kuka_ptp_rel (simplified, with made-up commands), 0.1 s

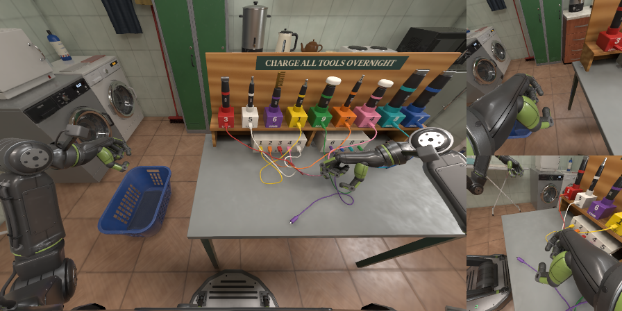R joints 19 63 -3 101 111 -90 -19, 370 -302 155, -36 37 -86, 66 75 5, 16, tips 17 25 107, 17 69 108, 7 43 74, -10 40 66, -21 39 59. L joints 17 36 22 124 53 -99 36, 442 336 180, 16 -44 -88, -96 -28 -4, 17, tips 17 -25 106, 17 -69 107, 6 -44 74, -10 -40 66, -22 -39 59. Torso joints 386. Base. Head 0 46. Camera 102 1 556, 70 0 -72, 0 -100 0

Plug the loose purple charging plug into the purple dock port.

L: GRIP(17.1)
SET_base({forward 0.1, left 9.2, turn_left 0.03})
